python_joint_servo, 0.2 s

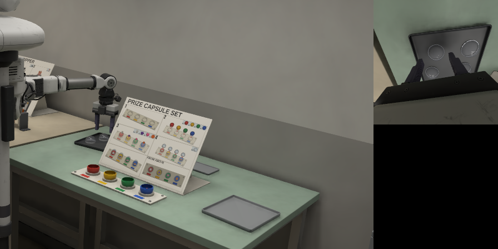R joints -42 88 87 62 93 92 144, 878 129 917, -1 0 -100, 28 -96 -1, 62. Torso joints 667. Base. Camera -867 -1486 1610, 80 53 -26, 57 -81 10
arm.servo_j([-0.740, 1.531, 1.527, 1.086, 1.628, 1.600, 2.515])
arm.gripper.move(0.062)
torso.move(0.667)
base.move(0.000, 0.000, 0.000)

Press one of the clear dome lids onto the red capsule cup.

arm.servo_j([-0.735, 1.521, 1.534, 1.078, 1.634, 1.589, 2.518])
